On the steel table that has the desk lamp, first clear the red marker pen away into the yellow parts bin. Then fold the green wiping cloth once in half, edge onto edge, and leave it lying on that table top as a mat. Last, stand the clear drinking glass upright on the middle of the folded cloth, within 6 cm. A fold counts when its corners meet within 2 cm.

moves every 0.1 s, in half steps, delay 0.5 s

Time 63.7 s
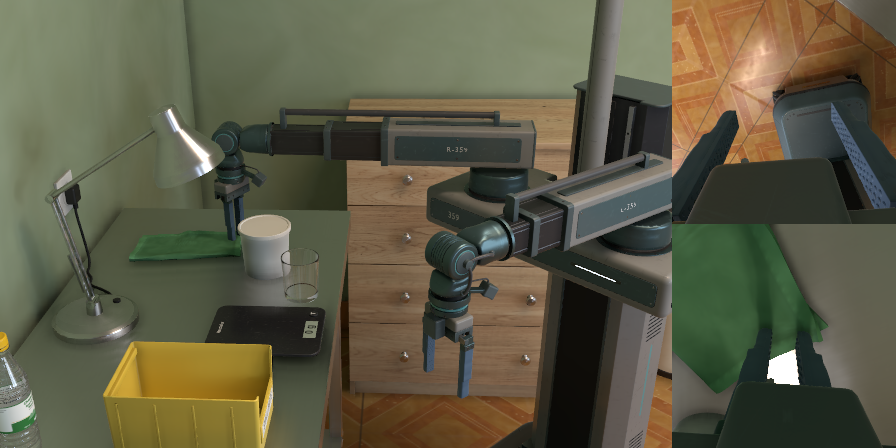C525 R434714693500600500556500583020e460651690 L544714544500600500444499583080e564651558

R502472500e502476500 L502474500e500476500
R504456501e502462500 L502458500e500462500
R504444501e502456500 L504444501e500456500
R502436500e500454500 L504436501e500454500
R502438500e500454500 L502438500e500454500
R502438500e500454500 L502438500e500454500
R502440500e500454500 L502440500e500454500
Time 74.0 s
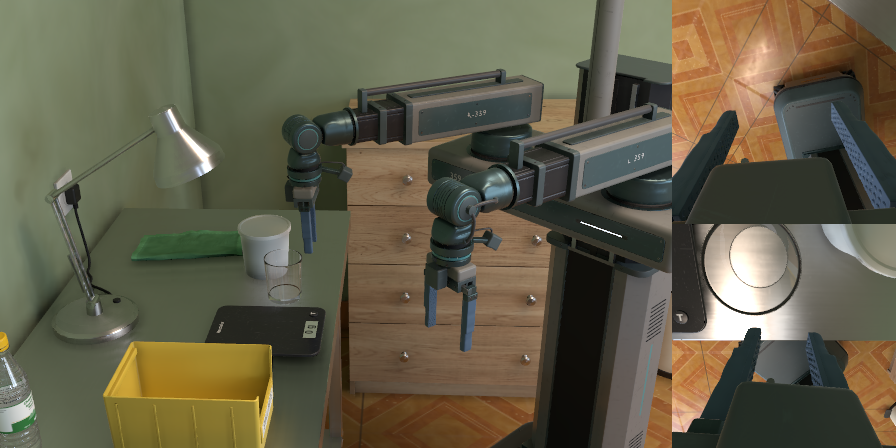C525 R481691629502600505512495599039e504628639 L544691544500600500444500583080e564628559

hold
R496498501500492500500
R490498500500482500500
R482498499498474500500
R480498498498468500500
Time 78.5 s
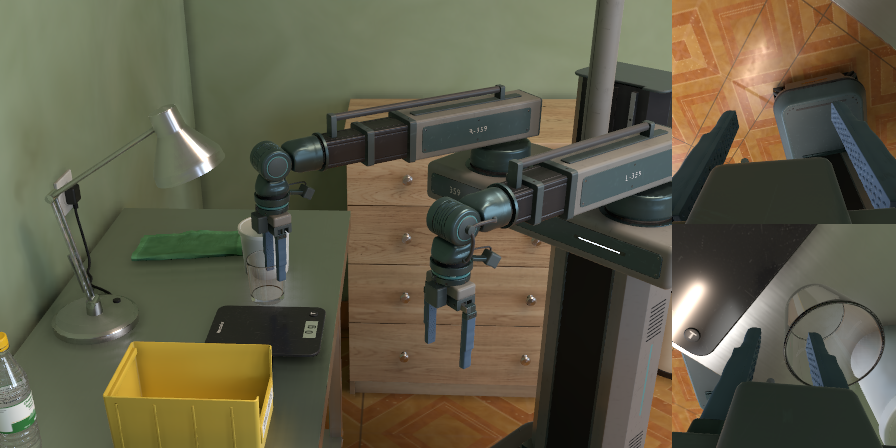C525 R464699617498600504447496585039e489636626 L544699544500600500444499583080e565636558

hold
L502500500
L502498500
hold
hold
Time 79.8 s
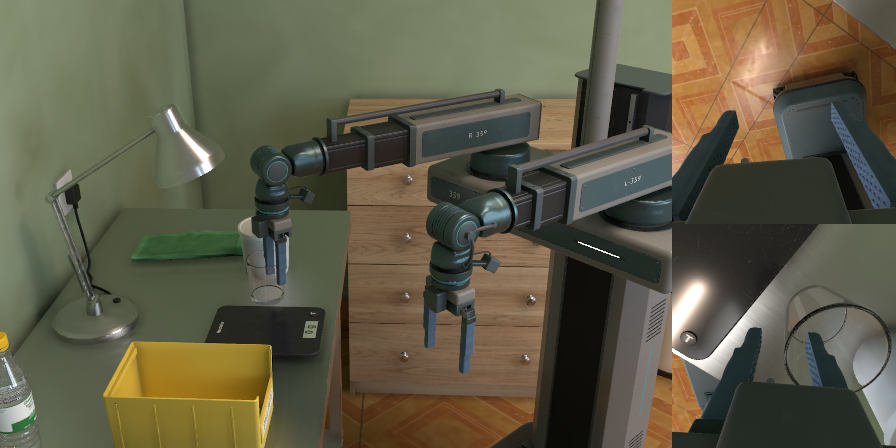C525 R464701617498600504447496585030e489638626 L544701544500600500444499583080e564638559

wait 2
R502494500 L502494500
R502480500e500484502 L502480500e500484500
R502462502e500466502 L502462500e500466500
R504448503e502456500 L502448502e500456500
R504442501e502454498 L502444502e500454500
R502446500e500454498 L502448500e500454500
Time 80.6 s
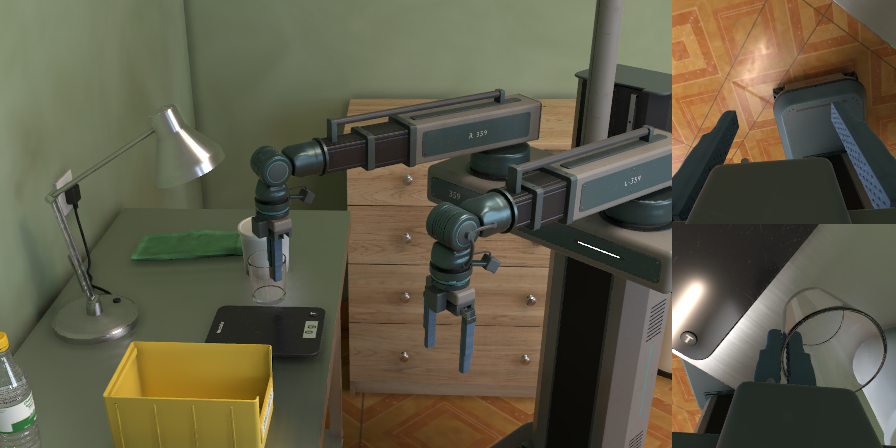C525 R464701617498600504447495585004e489638626 L544701544500600500444499583080e564638559

R502458500e500462500 L502460500e500462500
R502476502e500480500 L504478501e500480500
hold
hold
hold
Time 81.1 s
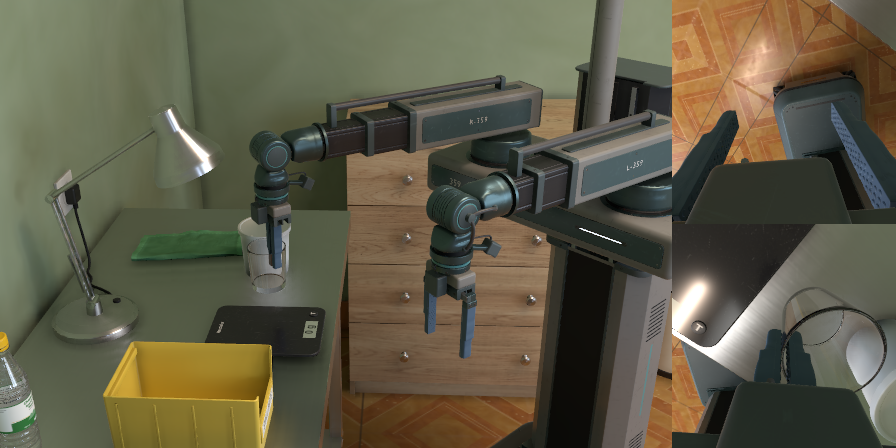C525 R464693617498600504447496585004e489630626 L544693544500600500444499583080e564630559

hold
R526496491
R551496487500504500500
R574496508502506500500
R581496533502506500500
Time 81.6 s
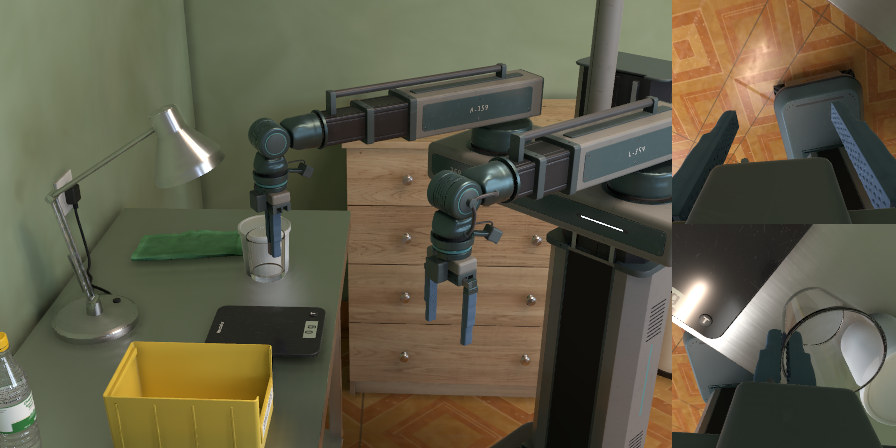C525 R464688617498600504447496585004e489625626 L544688544500600500444499583080e565625559

R579496555501508496500
R571496566501508492500
R559496576503508493500
R550496581503506493500
R538494589503506493500
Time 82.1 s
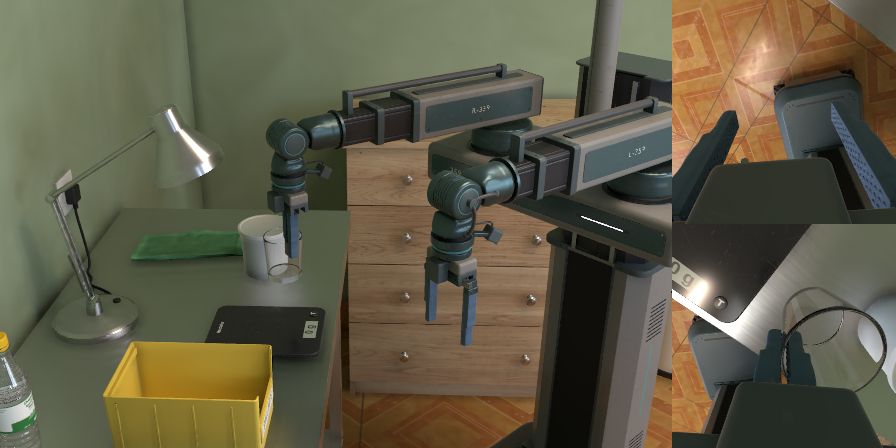C525 R475688617498600504449495586004e497625626 L544688544500600500444499583080e565625559

R526494592503508494500
R507496595503508496500
R493496594503506496500
R475496591502506500500
R462498586501506506500
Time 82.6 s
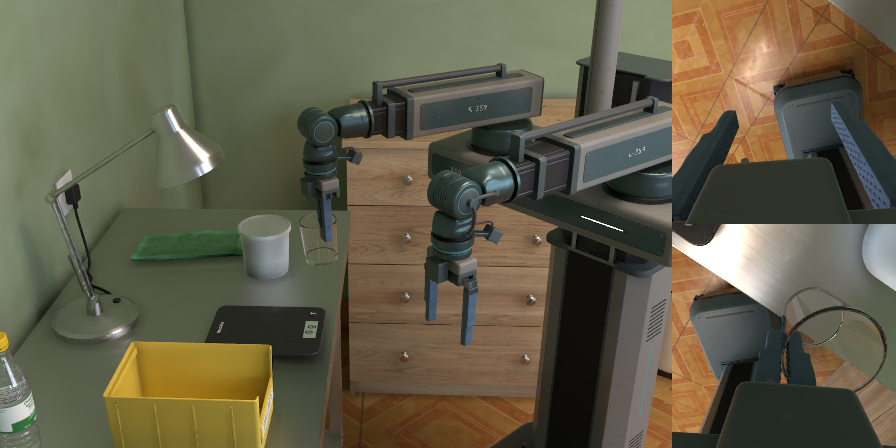C525 R491687636505600505455497589004e511625641 L544688544500600500444499583080e565625559

R447498580499508508500
R436498571499508508500
R424498559500506510500
R416496545500506510500
R410496534501506508500
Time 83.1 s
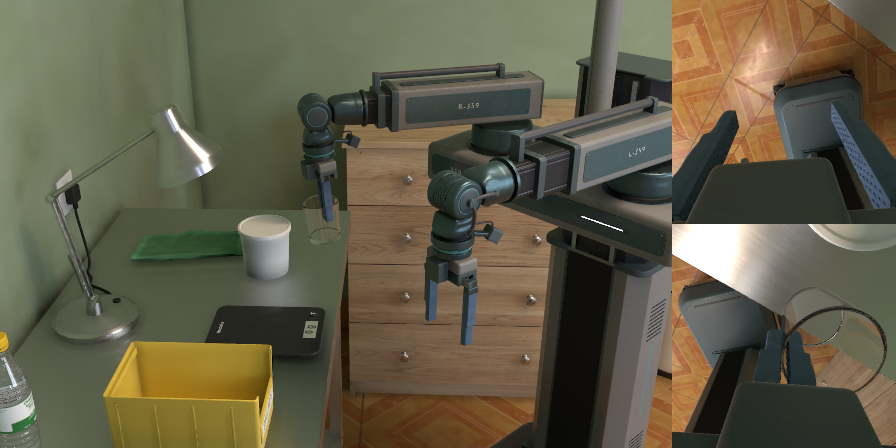C525 R489687660507600506461498592004e511625660 L544688544500600500444499583080e565625558

R406496525501508506500
R401496516501508504500
R399496508500508502500
R396496499500506500500
R395496495502506500500
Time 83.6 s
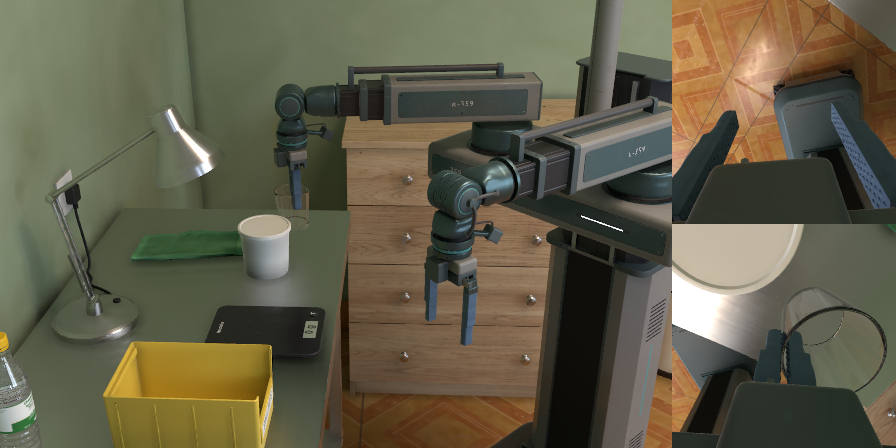C525 R470688676500600504467497594004e498625674 L544688544500600500444499583080e565625558

R396496491502508500500 L502498500
R396496489500508502500
R396496489500506502500
R400496490502506500500
R418494491502506500500
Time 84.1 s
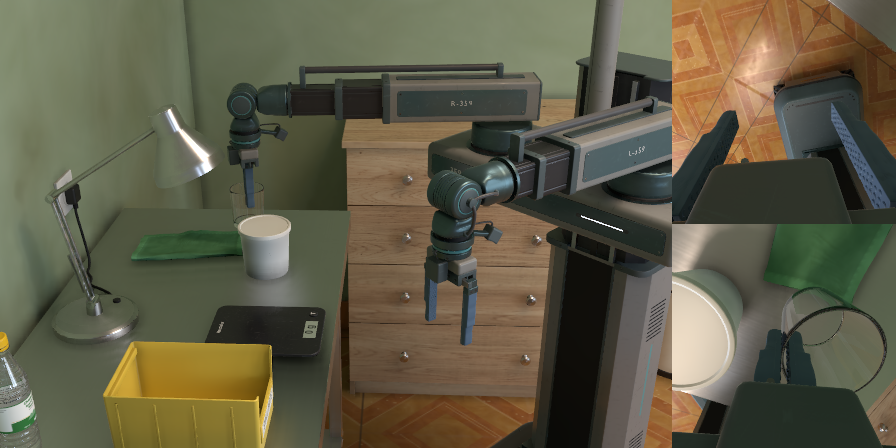C525 R443688679499600504473496596004e472625677 L544688544500600500444499583080e565625558

R442494493
R472494497500502502500
hold
hold
hold
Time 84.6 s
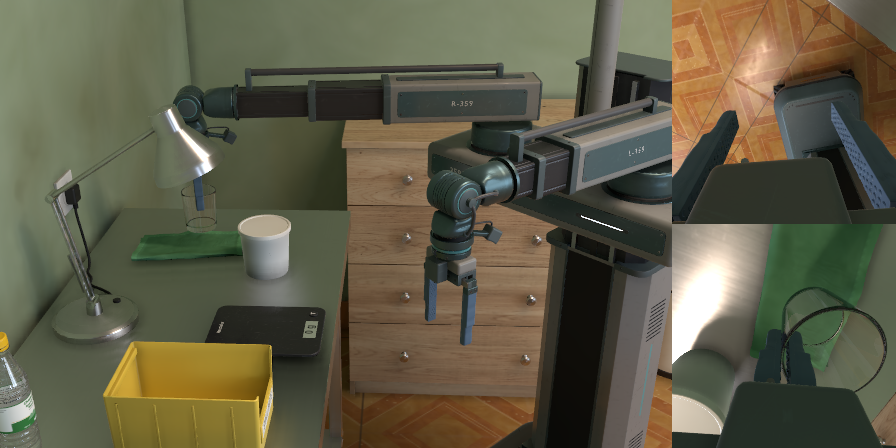C525 R415688676500600505479495598004e444625674 L544688544500600500444500583080e565625559

R502496500
R502506500e496510499 L502508500e500510500
R504522501e498528500 L502524500e500528500
R504536501e498540500 L502538500e500540500
R502538500e498544500 L504542499e500544500
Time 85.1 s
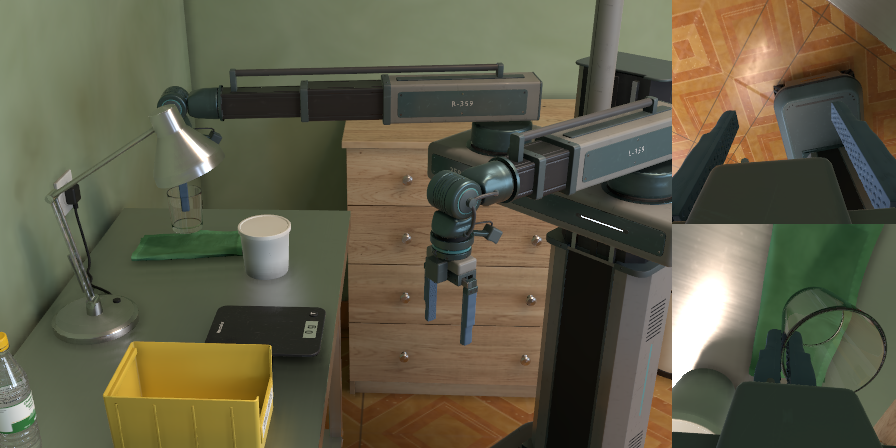C525 R409688675499600504481496598004e436625673 L544688544500600500444500583080e565625559

R502530500e498536500 L504534501e500536500
R504514501e498520500 L504518501e500520500
R504500501
hold
hold
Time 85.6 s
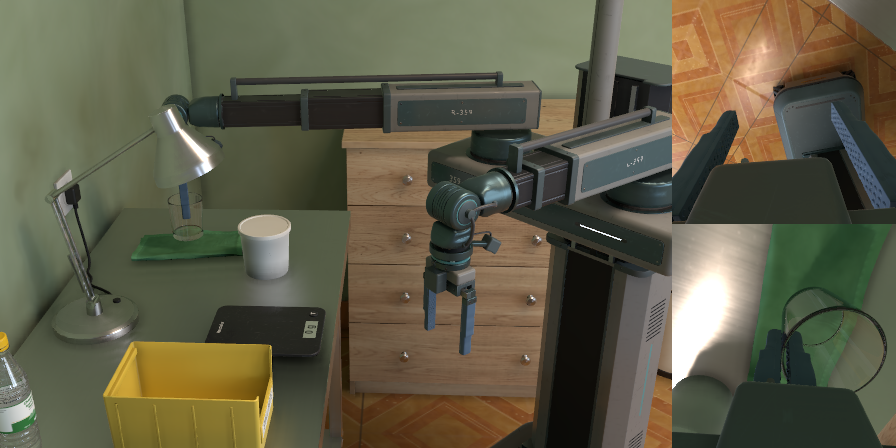C525 R409694675499600504481496598004e436629673 L543693544500600500444499583080e564629559

hold
hold
L502500500
R504498501 L502502500
R504502501 L502504500
R502504500 L502506500
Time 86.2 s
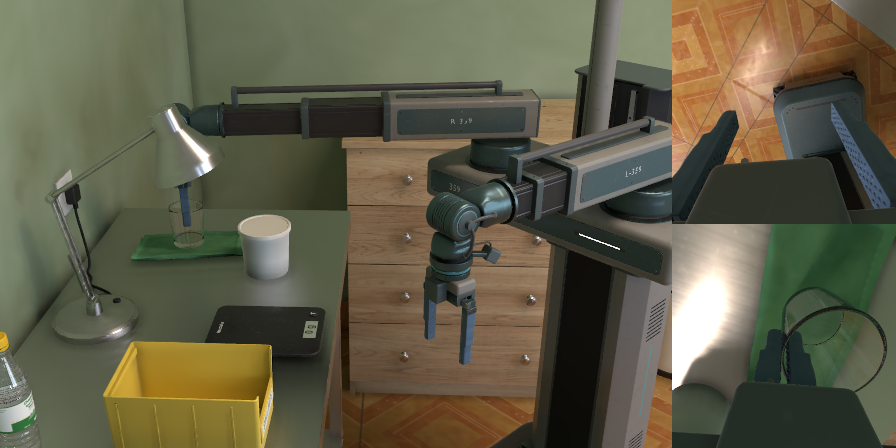C525 R409697676499600504481496598004e436634673 L544697544500600500444500583080e565634559

R502504500 L504506499
R502504500 L504508499
R504504499 L504508501
R502494500 L502498500
L502494500
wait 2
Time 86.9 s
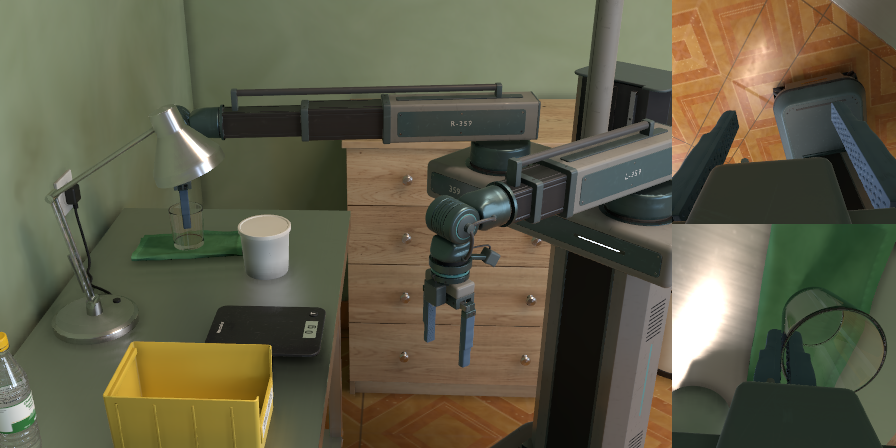C525 R409699676499600504481496598004e436636673 L544698544500600500444500583080e564636558

hold
R504496501500500500526
hold
hold
R502496500
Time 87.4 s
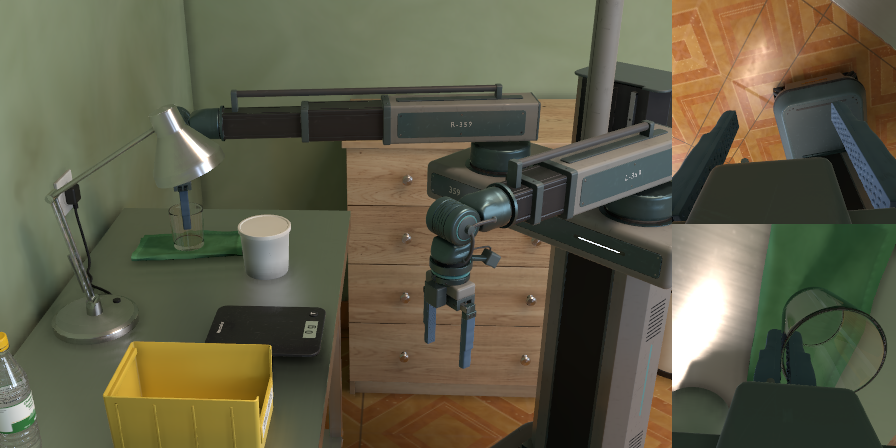C525 R409699676499600504481496598004e436636673 L544699544500600500444500583080e565636558

hold
hold
hold
hold
hold
R502488500e502492500 L502488500e500492500
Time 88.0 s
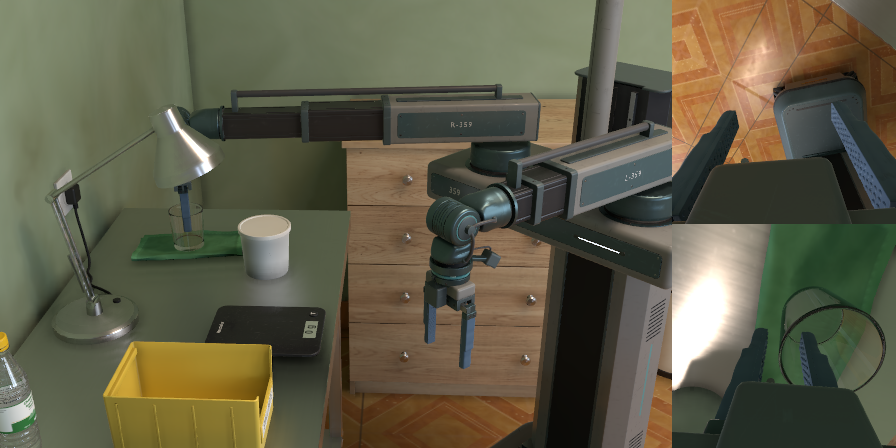C525 R409699676499600504481496598030e436636673 L544699544500600500444499583080e565636558

R502472500e502476500 L502474500e500476500
R504454501e502462500 L502456500e500462500
R504442501e502454500 L504444501e500454500
R504438501e502454498 L504440501e500454500
R502440500e500454498 L504440501e500454500
R502448500e502454500 L502448498e500454500
R502462500e502466500 L502464498e500466500
L502484500
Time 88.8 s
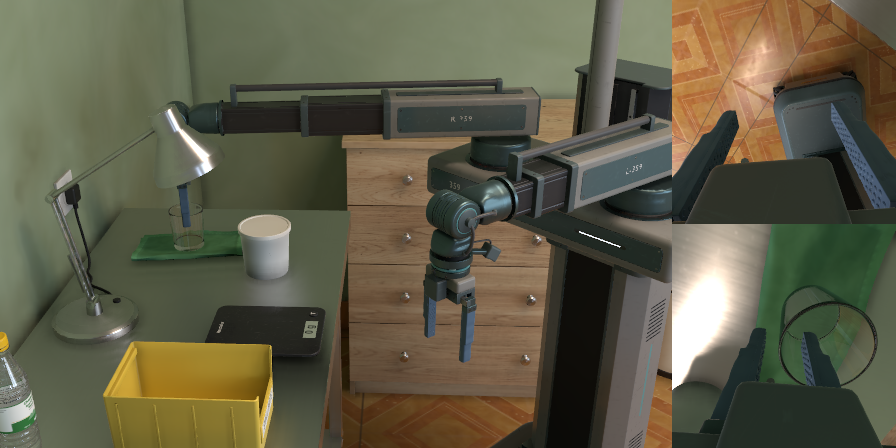C525 R409695676499600504481496598030e436632673 L544695544500600500444499583080e564632558

hold
hold
hold
hold
R527496499
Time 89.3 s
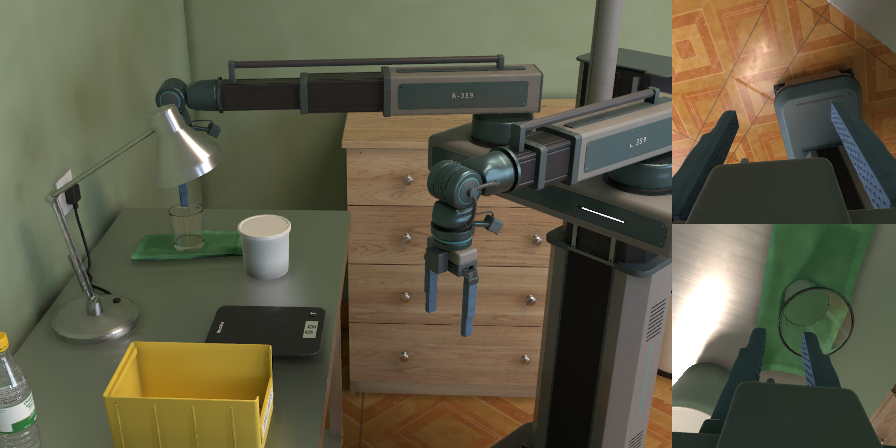C525 R409683676499600504481496598030e436620673 L544683544500600500444500583080e565620558

R551496499498500500500
R575496500
R587496500498500500500
R596496500496500499500
R596496500
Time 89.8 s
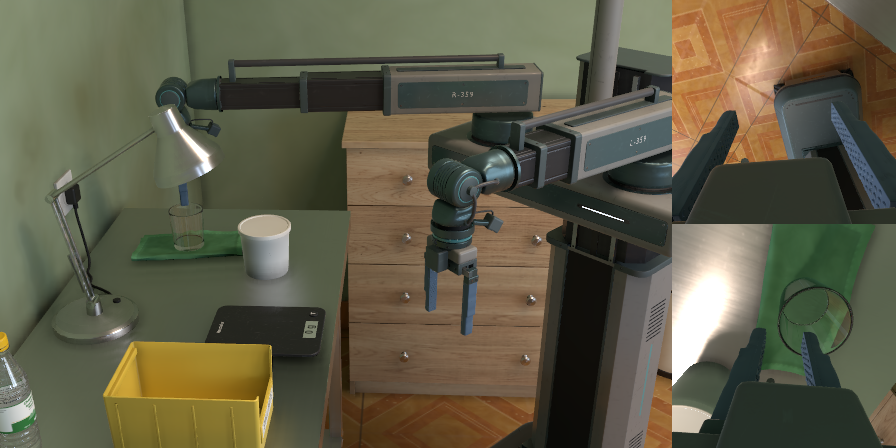C525 R409683676499600504481496598030e436620673 L544683544500600500444500583080e565620558

R596498500498500500500
R591498501498500500500
R575498500
R555498500498500500500
R531498500
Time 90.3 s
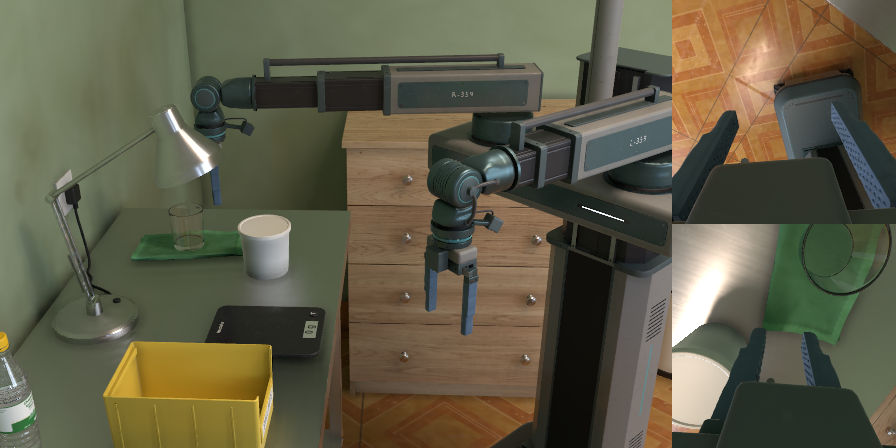C525 R430683675500600502481498598030e454620674 L544683544500600500444500583080e564620558

hold
hold
hold
hold
hold
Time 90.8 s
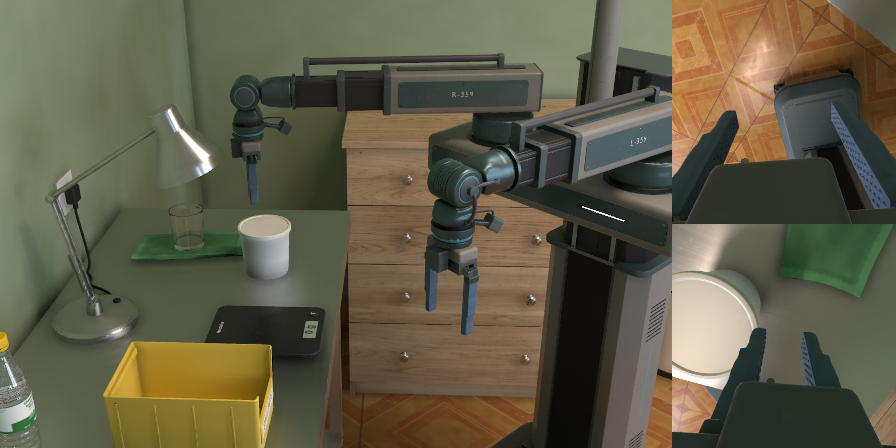C525 R449683675500600500481500598030e474620675 L544683544500600500444499583080e565620558

hold
hold
hold
hold
hold
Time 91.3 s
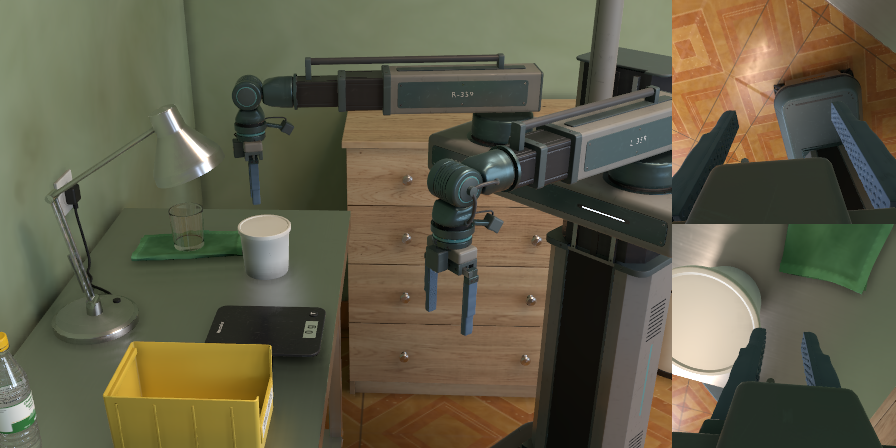C525 R449683675500600500481500598030e475620675 L544683544500600500444499583080e564620558

hold
hold
hold
hold
hold
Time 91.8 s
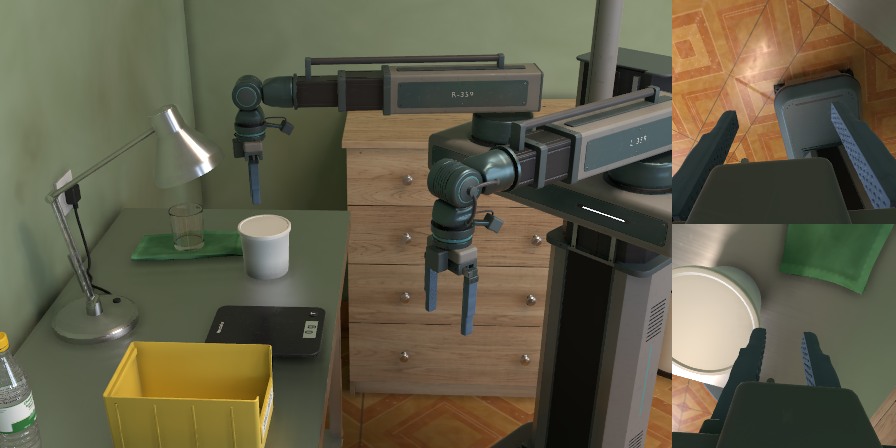C525 R449683675500600500481500598030e475620675 L544683544500600500444499583080e565620558

done
